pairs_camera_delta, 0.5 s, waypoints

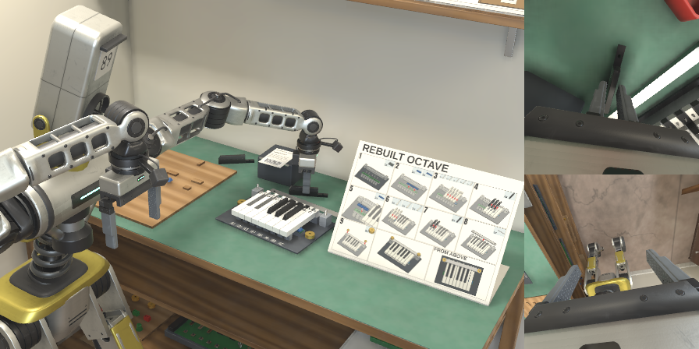R -236 95 1321, -2 89 46, -51 38 -77, 110. L 132 38 2136, -2 89 46, -12 45 -88, 18. Base. Camera 1033, 2 -89 -46

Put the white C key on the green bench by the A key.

L: position x=-1 y=-57 z=-31 rotation rx=+0.0 ry=-0.9 rz=-0.6 | base forward=+0 left=+0 turn_left=+0.0
